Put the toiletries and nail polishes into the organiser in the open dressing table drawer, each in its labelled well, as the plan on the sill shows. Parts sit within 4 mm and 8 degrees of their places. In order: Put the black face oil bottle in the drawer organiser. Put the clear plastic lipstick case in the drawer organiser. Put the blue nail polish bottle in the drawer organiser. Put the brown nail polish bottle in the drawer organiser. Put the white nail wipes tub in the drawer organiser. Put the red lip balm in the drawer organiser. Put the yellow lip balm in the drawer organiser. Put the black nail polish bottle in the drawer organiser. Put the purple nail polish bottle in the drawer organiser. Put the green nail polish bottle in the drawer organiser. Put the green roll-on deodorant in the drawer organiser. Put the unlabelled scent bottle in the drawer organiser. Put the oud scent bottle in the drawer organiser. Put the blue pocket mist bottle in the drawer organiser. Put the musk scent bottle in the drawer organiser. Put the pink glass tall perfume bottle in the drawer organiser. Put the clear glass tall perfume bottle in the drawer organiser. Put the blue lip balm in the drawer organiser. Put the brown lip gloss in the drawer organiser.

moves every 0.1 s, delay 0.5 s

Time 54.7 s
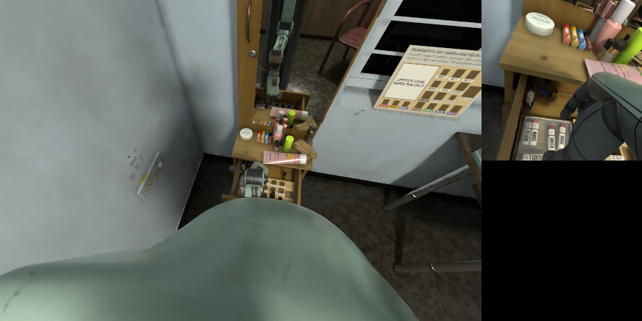C559 R508726356476597500554513583037t520519649i520597650m508553590r486548580e499668243

R503507506506514505500t500504500
R503507507507514505500t500503499i500494499m500500499r500500499
R503506508508514505500t500501500i500499500m499500500r501500500
R503506508508513505500t500501500
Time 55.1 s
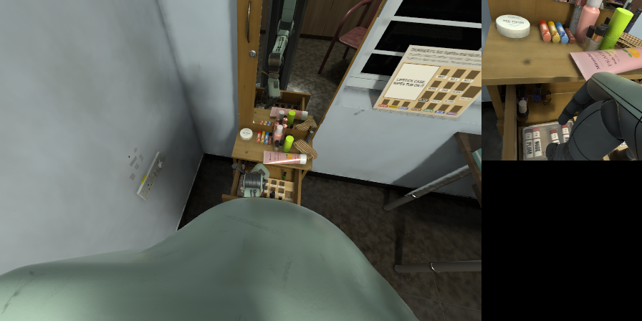C559 R508729359468594515572513568017t520531649i520582651m508553590r486548580e498668241

R504505509509512505500i500501500
R504505510510512505500
R504506510511512504500r499500500
R504505510512512504500
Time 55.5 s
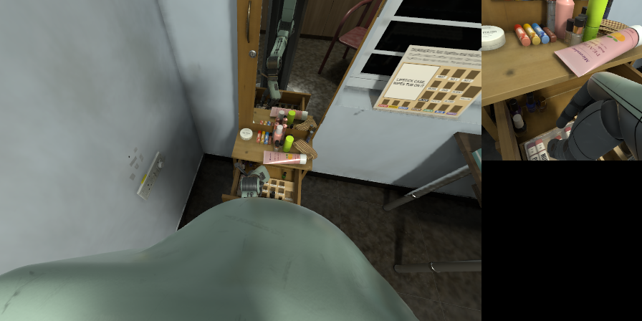C559 R510732362466589531584514552008t520536649i521575650m508553589r486548580e498668240

R503505510512511504500
R503505510512510503500
R502505511511510502500
R501506512511509501500
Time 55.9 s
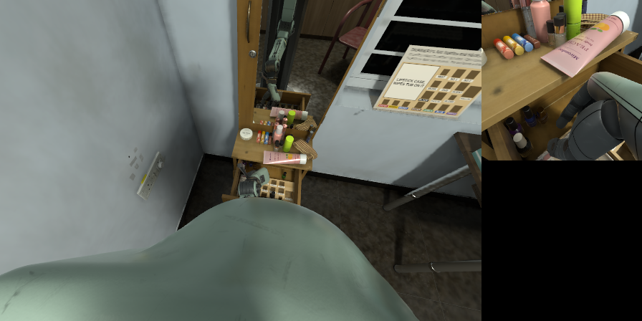C559 R511734367467580550591514538009t520536649i521575650m507553590r487548580e499668240

R500505513511508501500
R500503509507506501500
hold
hold
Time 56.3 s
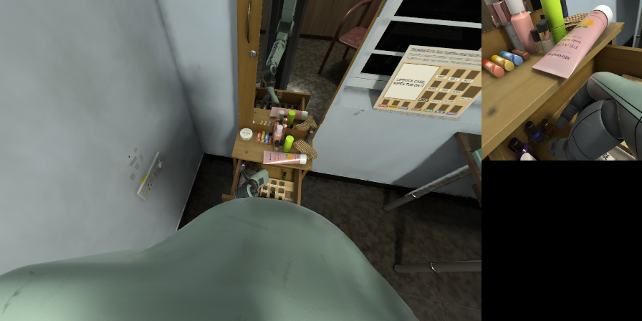C559 R513736373473568568596513525009t520536649i521575650m507553590r486548580e499668242

hold
hold
R500503508503502501500
R499506517506504502500
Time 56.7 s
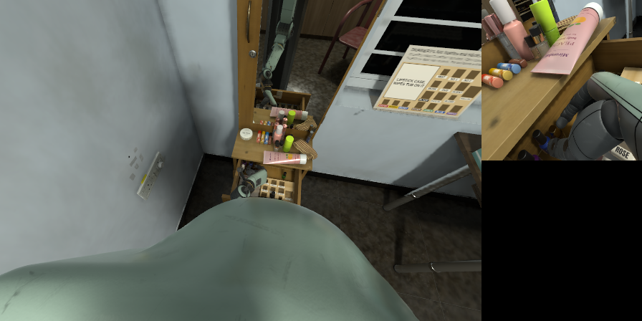C559 R513737378479559578598512517009t520536649i521575650m507553590r486548580e499668247

R496506519505502502500
R495505517503500501500
R496504513
R497503509500499500500
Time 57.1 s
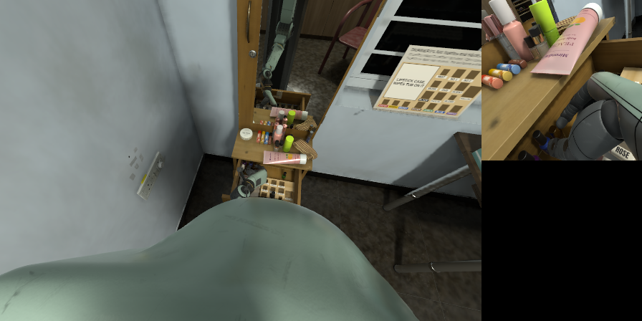C559 R513737378479559578598512517009t520536649i521575650m507553590r486548580e499668247

R498502504499499500500
hold
hold
Rt500502500i500499500
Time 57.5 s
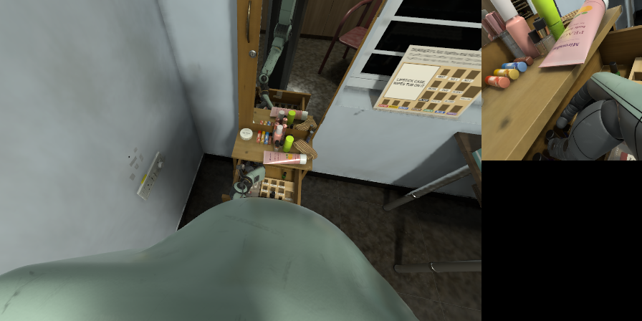C559 R512739385480552583598513515009t520536649i521575650m507553590r486548580e498668256

Rt500505500i500496500
Ri500496500
Rt499505500i500495500
Rt500501500i500499500
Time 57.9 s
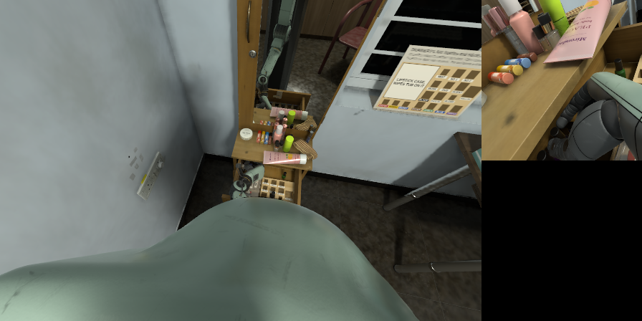C559 R511740388480553582598513516009t520536649i521575650m507553590r486548580e498667259

Rt500505498i501495498m500500499r500500499
Rt501509497i502492497m501500496r500500496
Rt501512496i502489496
R500500501m500500496r500500496
Rm500500496r500500497
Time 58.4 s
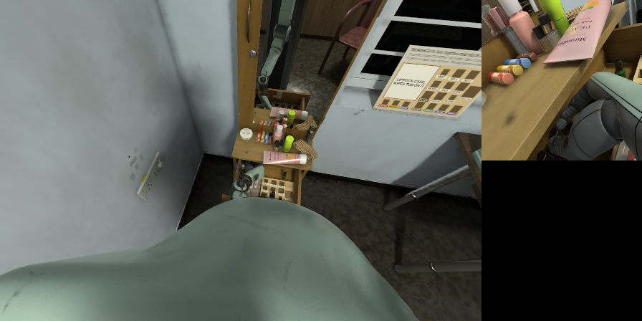C559 R511740388480553582598513516003t520540649i521572650m507553590r486548580e498667259

Rm500500496r500500497
Rt501511497i501489497m500500496r500501497
Rm500500496r500501497
R500499499r500501497
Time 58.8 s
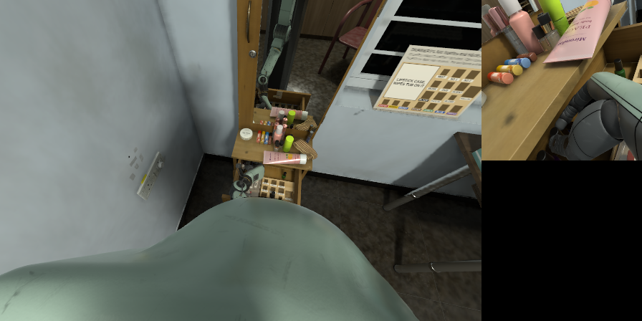C559 R511740388480553582598513516001t520542648i522571650m508553586r486548577e498667259

R499497495m500500497r500501497
R498494490501501501500i502489496m500500497r500501497
R497491484501502501500
R496486480501503501500m500501498r500502498
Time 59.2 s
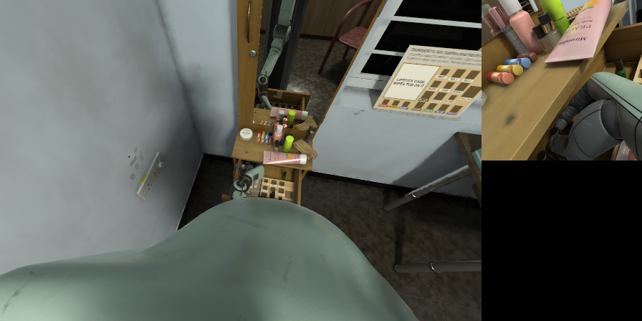C559 R511740388480553582598513516001t520542648i522571650m508553582r486549573e498667259

R495477475500505500500
R494469471498507500500
R494459476495508499500
R495452486493507498500
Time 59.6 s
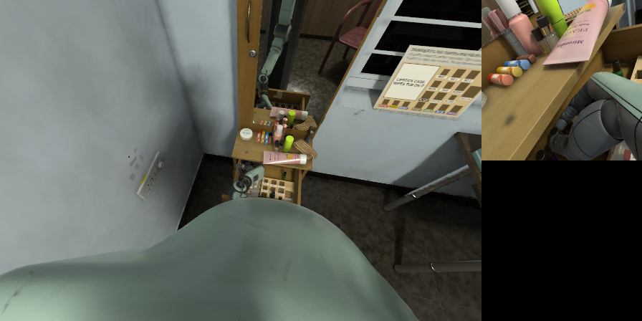C559 R511739386480552583598514515001t520542648i521571650m508553578r486550569e498667256

R498450497493503499500
R502451506496499500500
R507461520501494500500
R511475532505491500500
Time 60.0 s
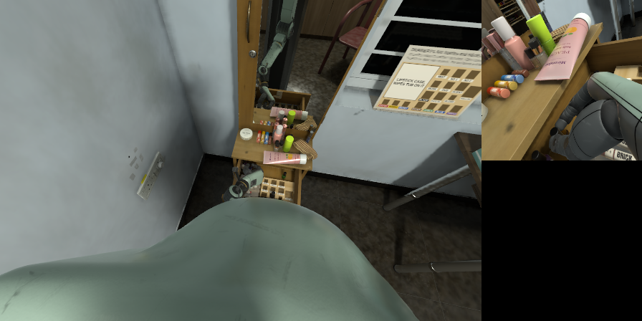C559 R509729375486553583599515507001t520542648i522571650m508554576r486552567e499668243

R510491533506491501500
R508503527506494501500
R506506518505496500500
R504505512503497500500
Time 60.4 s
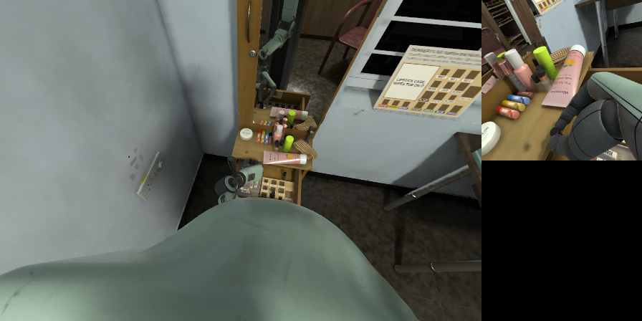C559 R508711371492561579599513500001t520542648i522571650m508554576r486552567e500668240

R502505506
R501505502
hold
R500501500t502512497
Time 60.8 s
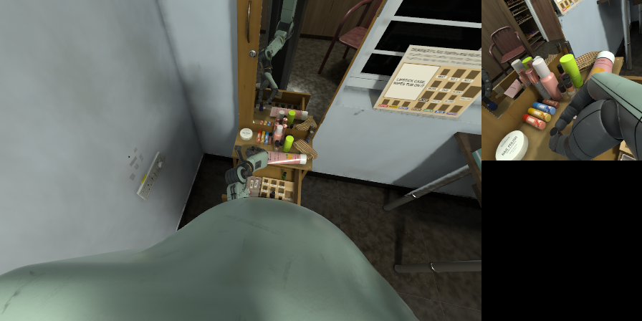C559 R512703385481555581598514514001t520542648i522571650m508554576r486552567e499668246

hold
hold
hold
Rt501506498i501494498
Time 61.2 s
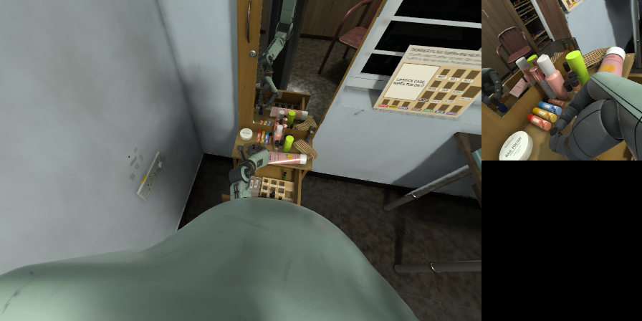C559 R513705388478553582598514517001t520542648i522571650m508554576r486552567e499668248

Rt500501500i500499500
Rt500499500i500501500
hold
Rt500499500i500501500
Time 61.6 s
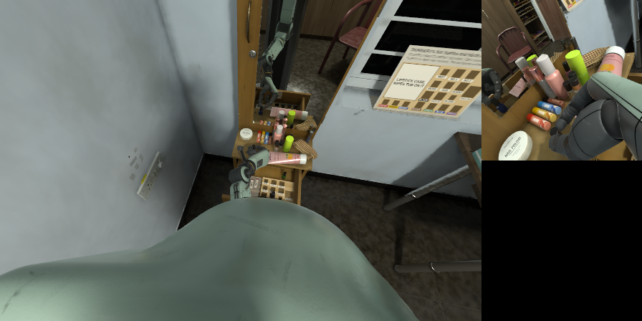C559 R513705388478553582598514517001t520542649i522571650m508554576r486552567e499668248

Rt500499500
Rt500495500i499504500
Rt500490500i499508500m500498504r500498505
Rt500493500i499507500m500499504r500496508
Rm500499509r500498509
Rm500500505r500499507
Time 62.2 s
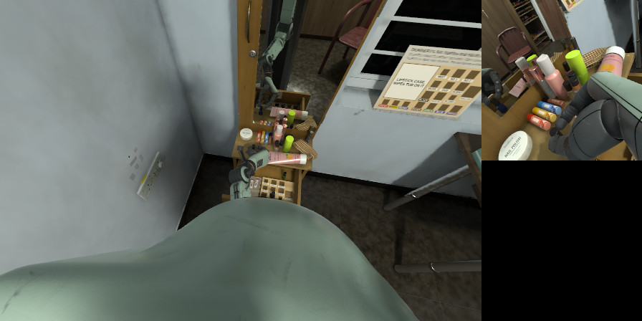C559 R513705388479553582598514517004t520540649i522573650m508554576r486552567e499668248

Rr500500505
Rm500500503
hold
hold
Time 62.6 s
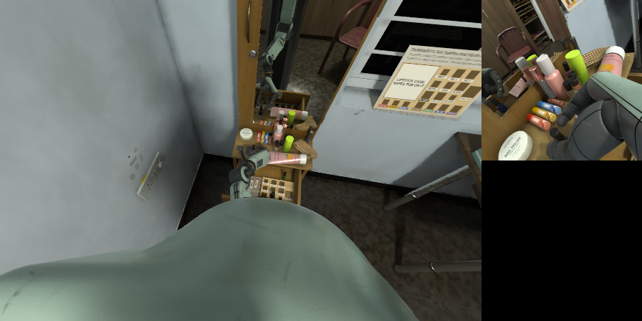C559 R513705388479553582598514517015t520532649i521580650m508553580r486549573e499668248

R500499501491501499500m500500503
R500497503482502498500
R499495505476502498500
R499497505473501498500m499500501
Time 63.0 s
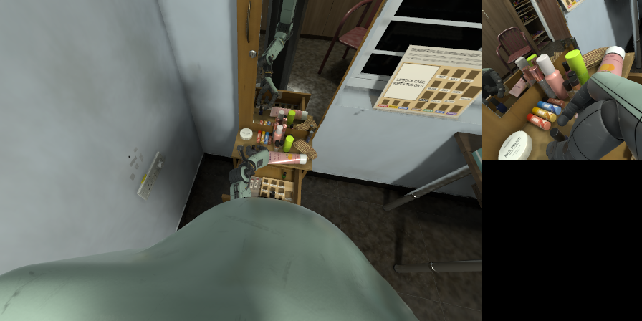C559 R513705388479553582598514517016t520532649i520581650m508552585r486549579e499668248

R498496506472500497500
R498497506471500496500
R498497507470500495500
R498497507471500495500
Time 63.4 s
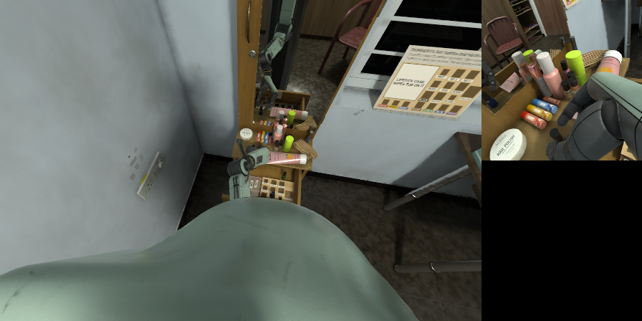C559 R513705388481563575598514513016t520532649i520581650m508552588r486549579e498668253

R498498507472500495500
R499498506473499495500
R499498505477498496500
R499499505481498497500
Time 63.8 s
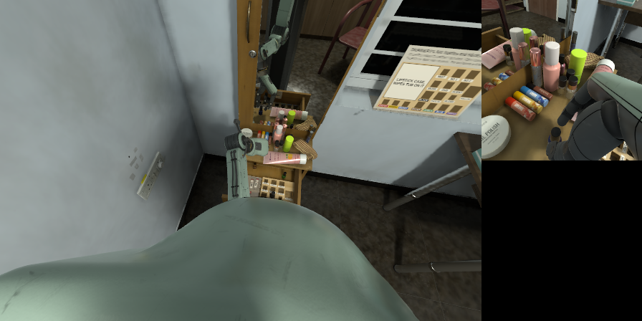C559 R513705389486591539599513505015t520532649i521581650m508552589r486549579e497664273

R499500504483499497500
R499500504484499496500
R499500503487498497500
R499500503490498498500
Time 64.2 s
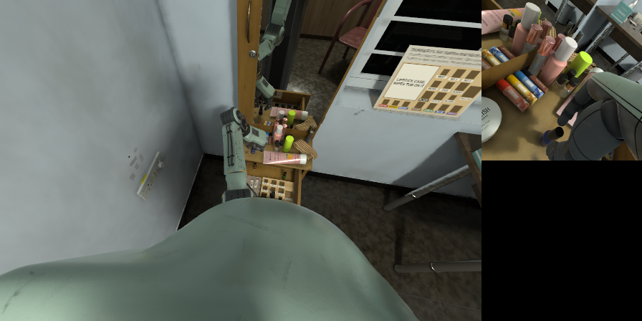C559 R513705390493600500600507502015t520532649i521581650m508552589r486549579e494653297

R500500502490499498500
R500499502492499498500
R500499501496499499500
R500500500
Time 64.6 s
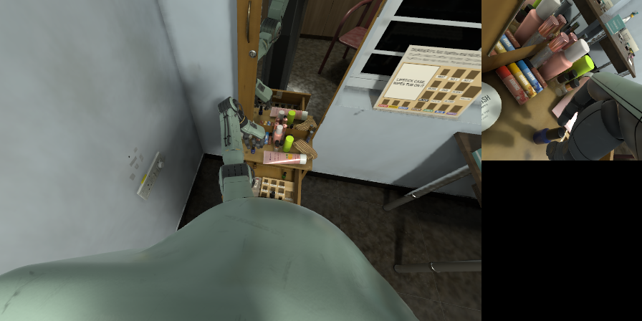C559 R512705391499597475600502503015t520532649i521581650m508552589r486549579e492641313

R500500500
hold
hold
R500501501
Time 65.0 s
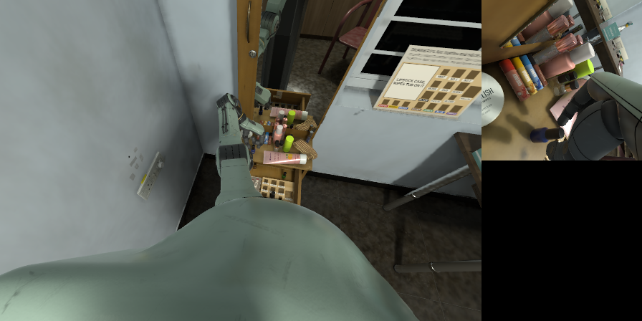C559 R512705391502592462600500505015t520532649i521581650m508552589r486549579e490630324

R499501501500501500500t500503500i500498500
Rt500506500i500495500
Ri500495500
Rt499505500i500495500
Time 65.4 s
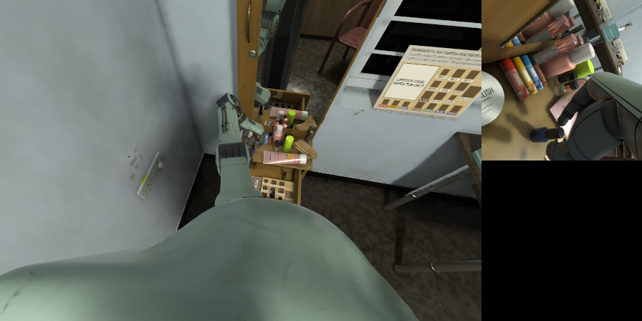C559 R512705391502592462600500505015t520532649i521581650m508552589r486549579e490629325

Rt500505500i501495500
Rt500505500i501495500
Rt500505500i501494500
Rt500504499i500496499
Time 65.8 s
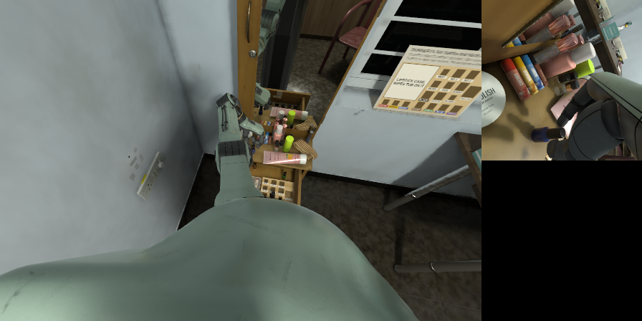C559 R512705391502592462600500504010t520536649i521578650m508552589r486549579e490628326

Rt501508497i501492497m500500497r500500497
Rt502513495i502488495m501500496
Rr500500496
Rt502514496i502488496m500500496r500500497
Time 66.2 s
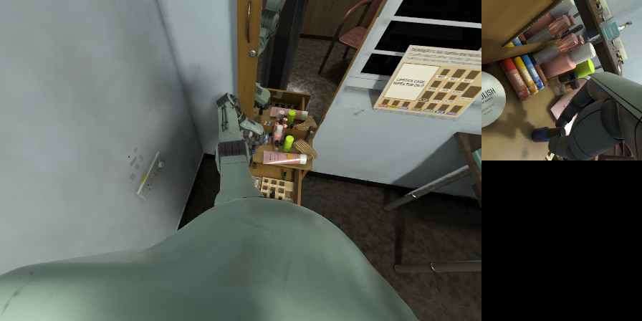C559 R512705391502592462600500504004t520540649i521573651m507552589r486549579e490628326

Rm500500496r500500497
Rm500500496r500501497
Rm500500496r500501497
R501499500
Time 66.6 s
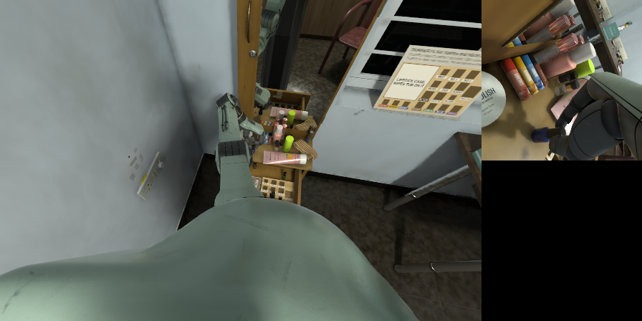C559 R512705391502592462600500504002t519541649i522571650m508552586r486549577e490628325

R502497497501498499500m500500496r500501497
R503495492502495499500
R504494488503494498500t503513496m500501497r500501497
R505492486503494498500
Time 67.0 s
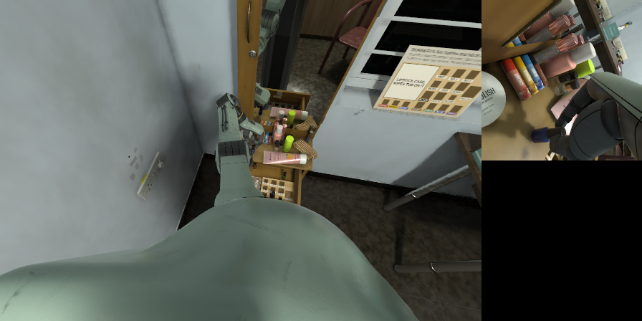C559 R512705391502592462600500504002t519541648i522571650m508552582r486549573e490628325

R505492484503493497500
R505492484503493497500
R506491482503493497500
R509490477503493498500
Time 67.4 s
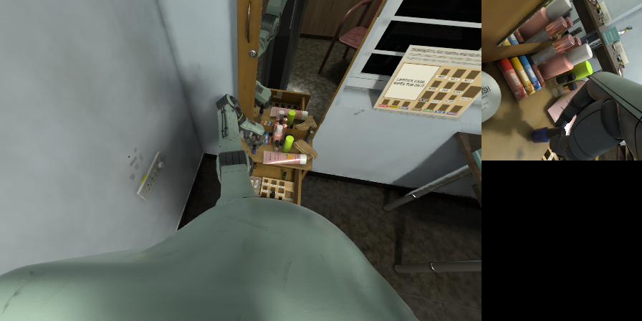C559 R513704389504593464600499509002t519541648i522571650m508552577r486550569e490634320

R512490472502493498500
R514490469502493498500
R518498464500495498500
R524510458498497499500
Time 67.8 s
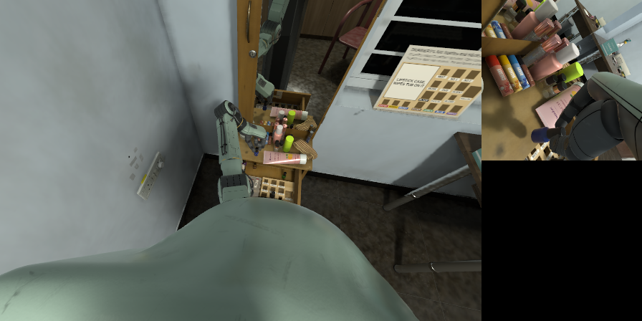C559 R516701384510595469598495518002t519541648i522571650m508553576r486551568e491647307

R527520457496498500500
R527526460495499500500
R527530463496500500500
R526531463496500500500
